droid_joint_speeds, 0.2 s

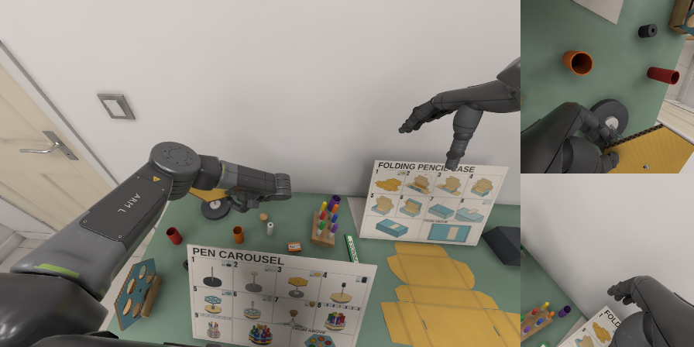R joints 88 70 -51 117 87 -92 30, 405 -302 459, 0 0 -100, 97 26 0, 96, tips 15 -12 123, 21 106 124, 4 106 125, -13 107 122, -28 104 102. L joints 80 2 -120 69 65 -101 -54, 486 161 134, 47 87 -12, 33 -6 94, 2, tips 16 -39 124, 24 -55 125, 6 -56 126, -10 -43 55, -22 -42 51. Torso joints 397. Base. Head 5 46. Camera 73 4 690, 69 6 -72, 9 -100 0

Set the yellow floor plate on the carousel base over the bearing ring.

[0.00, 0.00, 0.00, 0.00, 0.00, 0.00, 0.00, 0.00, 0.000, 0.000, 0.000, 0.000, 0.000, 0.000, 0.000, 0.000, 0.000, 0.000, 0.000, 0.000, 0.000, 0.000, 0.000, 0.05, 0.08, 0.03, 0.21, -0.13, 0.08, 0.28, 1.00, 0.000, 0.000, 0.000, 0.000, 0.000, 0.000, 0.000, 0.000, 0.000, 0.000, 0.000, 0.000, 0.000, 0.000, 0.000, 0.000, 0.000, 0.000, 0.00, 0.00, 0.00]
